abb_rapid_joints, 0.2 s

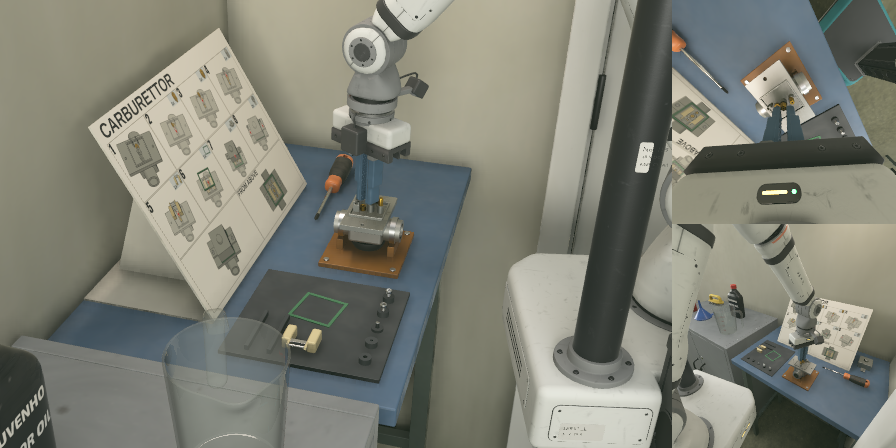R joints -64 23 117 0 40 -74, 261 410 97, 0 0 -100, -68 -73 0, 7. Torso joints 520. Base. Camera -892 428 699, 87 2 -49, 3 -100 2
MoveAbsJ [-63.8,22.6,117.3,0.3,39.9,-73.6], vmax, fine, tool0;
g_MoveTo 7.4;
Set_torso [520.4];
Set_base [0.0,0.0,0.0];

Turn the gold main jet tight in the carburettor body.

MoveAbsJ [-63.6,22.9,117.1,0.3,39.8,-61.8], vmax, fine, tool0;
g_MoveTo 0.3;
